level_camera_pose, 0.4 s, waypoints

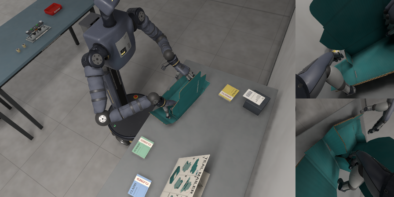R 50 1206 701, 32 82 -47, 60 20 77, 41, tips 15 9 117, 15 85 118, 7 43 74, -10 40 66, -21 39 60. L 148 1172 948, 15 98 -10, -81 18 56, 96, tips 17 10 122, 21 -111 121, 4 -111 123, -12 -111 119, -28 -108 100. Base. Camera 1255, -8 82 57, 100 10 0
R512801425532582453560520577041t500500500i500500500m500500500r500500500l500500500 L537793487515598490419518556096t500500500i500500500m500500500r500500500l500500500 B500500500

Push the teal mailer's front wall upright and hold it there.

R512806425529583452559524577042t500499501m499503508l501500500 L540795484513599491419516556096t499506498l499498498
